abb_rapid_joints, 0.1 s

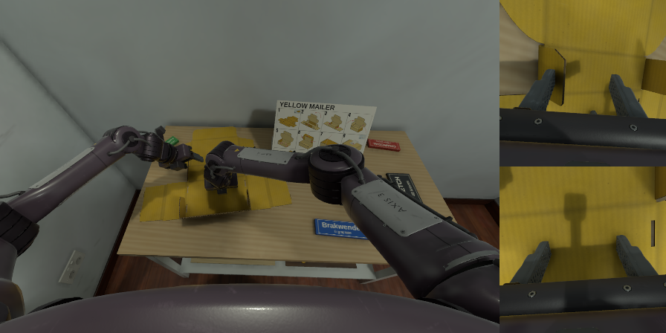R joints 67 -9 -105 52 -54 -28 139, 530 104 17, 35 4 -94, 12 -99 0, 80. L joints 44 47 -56 79 -51 -13 111, 597 222 83, 39 -34 -86, 11 -90 41, 66. Torso joints 797. Base. Head 0 54. Camera 124 2 718, 58 0 -81, 0 -100 0
T_ROB_R: MoveAbsJ [66.6,-8.7,-104.5,51.8,-53.9,-27.7,139.4], vmax, fine, tool0;
T_ROB_R: g_MoveTo 79.9;
T_ROB_L: MoveAbsJ [44.3,47.3,-56.4,78.8,-50.9,-13.4,110.7], vmax, fine, tool0;
T_ROB_L: g_MoveTo 65.9;
Set_torso [797.1];
Set_base [0.0,0.0,0.0];
Set_head [0.1,54.4];

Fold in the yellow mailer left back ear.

T_ROB_R: MoveAbsJ [65.4,-9.8,-105.4,49.0,-52.5,-26.9,138.1], vmax, fine, tool0;
T_ROB_R: g_MoveTo 80.0;
T_ROB_L: MoveAbsJ [43.8,44.6,-59.0,75.6,-46.8,-12.7,109.3], vmax, fine, tool0;
T_ROB_L: g_MoveTo 45.2;
Set_base [-0.1,0.1,0.0];
